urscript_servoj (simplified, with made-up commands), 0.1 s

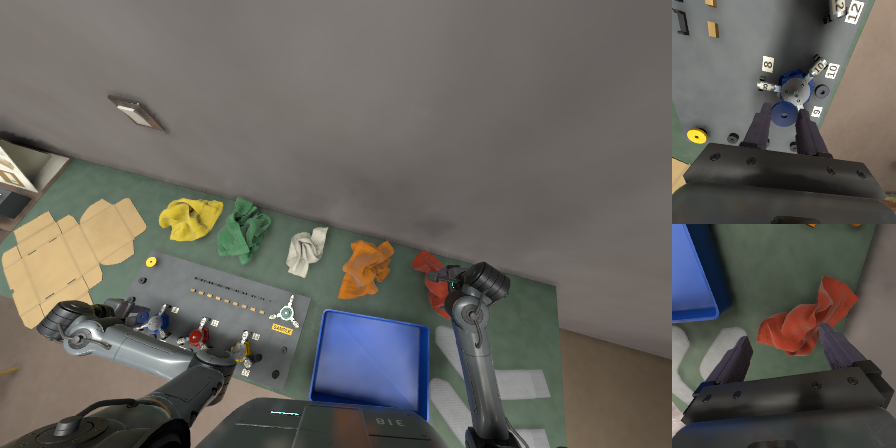R joints -19 15 -2 125 43 -110 56, 299 -330 144, 0 0 -100, 100 0 0, 94. L joints 2 1 76 98 -10 -100 11, 157 632 90, 0 0 -100, -98 21 0, 36. Torso joints 562. Base. Camera 216 4 869, 36 2 -93, 7 -100 0
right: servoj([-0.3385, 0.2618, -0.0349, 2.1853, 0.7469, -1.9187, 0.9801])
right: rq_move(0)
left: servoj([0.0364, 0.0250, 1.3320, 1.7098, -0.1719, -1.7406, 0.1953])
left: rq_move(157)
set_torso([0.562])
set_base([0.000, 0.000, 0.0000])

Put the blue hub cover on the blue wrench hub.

right: servoj([-0.3375, 0.2609, -0.0364, 2.1848, 0.7470, -1.9183, 0.9809])
left: servoj([0.0217, -0.0224, 1.3652, 1.7461, -0.1786, -1.7311, 0.1679])
left: rq_move(184)
